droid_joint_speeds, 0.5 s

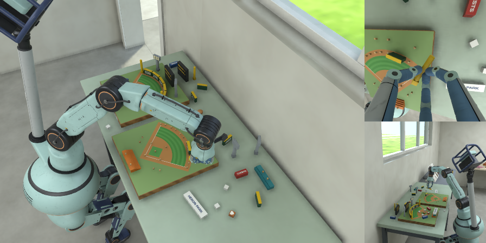R joints 61 32 65 22 86 66, 332 -448 101, 10 22 -97, -63 -75 -23, 4, tips 0 -16 146, 7 5 145, -4 4 146. Torso joints 109. Base. Camera -184 -1012 1154, 41 54 -74, 79 -61 -1

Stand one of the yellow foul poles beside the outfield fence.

[0.30, 0.08, 0.21, 0.72, 0.17, -1.34, 1.00, 0.000, 0.000, 0.000, 0.000, 0.000, 0.000, 0.000, 0.000, 0.000, 0.000, 0.000, 0.000, 0.000]
